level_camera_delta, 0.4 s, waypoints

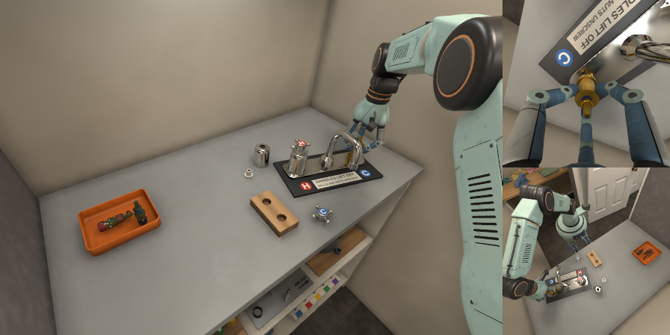R 350 421 624, 0 100 0, -62 0 78, 31, tips 0 -22 146, 21 11 146, -21 12 146. Base. Camera 490, 3 64 77, 100 -5 0

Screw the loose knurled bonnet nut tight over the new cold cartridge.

R501500501500602500485t500515493i480491490m519488490 B500500500
